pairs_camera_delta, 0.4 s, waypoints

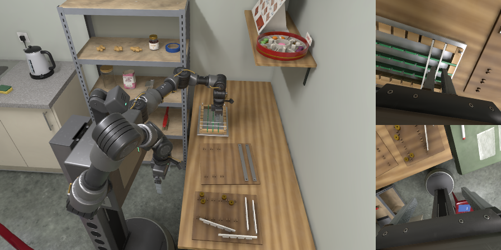R -100 229 1160, 1 75 66, -22 64 -73, 110. L 195 -39 1821, 1 75 66, -2 66 -75, 15. Base. Camera 1268, -1 -75 -66

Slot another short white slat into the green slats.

R: position x=+0 y=+1 z=+0 rotation rx=+0.0 ry=+0.0 rz=+0.0 | L: position x=+22 y=+92 z=-112 rotation rx=-0.2 ry=-15.0 rz=-12.6 | base forward=+0 left=+0 turn_left=+0.0
